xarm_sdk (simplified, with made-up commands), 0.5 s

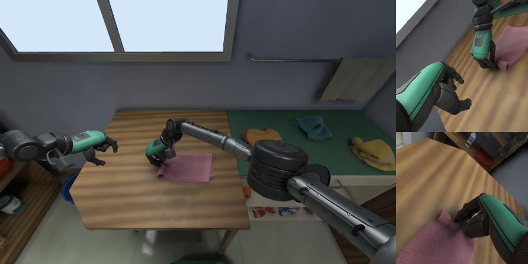R 491 160 811, -1 -6 -100, -1 100 -6, 0, tips 10 47 121, 24 51 124, 2 60 127, -13 49 121, -28 51 109. L 439 309 933, 12 -7 -99, -86 48 -14, 24, tips 15 -19 124, 15 -74 125, 6 -44 74, -10 -40 66, -22 -39 59. Base. Head 0 41. Camera 109 0 1375, 71 0 -70, 0 -100 0
right.set_servo_cartesian([490.9, 159.8, 810.9, -176.6, -0.4, -179.3])
right.set_gripper_position(0)
right.move_thumb(9.5, 47.1, 120.7)
right.move_index(23.8, 51.4, 124.4)
right.move_middle(2.1, 59.6, 127.3)
right.move_ring(-13.0, 49.4, 121.3)
right.move_little(-27.8, 50.8, 109.4)
left.set_servo_cartesian([439.3, 308.7, 932.6, -172.1, 0.0, -119.2])
left.set_gripper_position(215)
left.move_thumb(14.6, -19.4, 124.2)
left.move_index(15.3, -74.0, 125.3)
left.move_middle(6.1, -43.5, 74.4)
left.move_ring(-9.9, -40.1, 66.2)
left.move_little(-21.6, -39.2, 59.4)
base.move(0.0, 0.0, 0.0)
head.move(0.0, 41.4)

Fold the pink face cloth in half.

right.set_servo_cartesian([491.2, 163.8, 805.5, -175.9, 0.2, -179.3])
right.move_thumb(19.5, 72.9, 106.5)
right.move_index(19.8, 36.4, 116.8)
right.move_middle(4.3, 44.0, 120.2)
right.move_ring(-12.9, 49.2, 121.3)
left.set_servo_cartesian([439.3, 308.5, 932.7, -172.1, 0.0, -119.2])
left.set_gripper_position(214)
left.move_thumb(14.7, -19.2, 124.3)
left.move_index(15.2, -74.1, 125.3)
left.move_middle(5.7, -43.7, 73.7)
left.move_ring(-10.0, -40.3, 65.7)
left.move_little(-21.4, -39.2, 59.5)
base.move(0.0, -0.1, 0.0)
